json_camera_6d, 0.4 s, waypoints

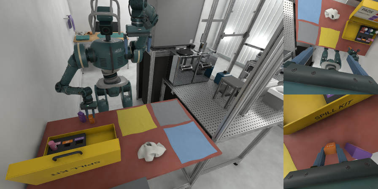R -396 170 1032, -1 92 40, -99 5 -13, 33. L -22 -234 702, -4 80 60, -95 16 -26, 110. Base. Camera 843, 4 -80 -60
{"right": {"position": [-0.396, 0.170, 1.032], "rotation": [0.137, 0.396, -0.908, -0.991, 0.049, -0.128], "gripper": 0.033}, "left": {"position": [-0.022, -0.234, 0.702], "rotation": [0.306, 0.582, -0.754, -0.951, 0.157, -0.265], "gripper": 0.110}, "base": [0.000, 0.000, 0.000]}

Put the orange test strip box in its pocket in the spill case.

{"right": {"position": [-0.393, 0.146, 1.004], "rotation": [0.137, 0.396, -0.908, -0.991, 0.049, -0.128], "gripper": 0.023}, "left": {"position": [-0.022, -0.234, 0.702], "rotation": [0.306, 0.582, -0.754, -0.951, 0.157, -0.265], "gripper": 0.110}, "base": [0.000, 0.000, 0.000]}
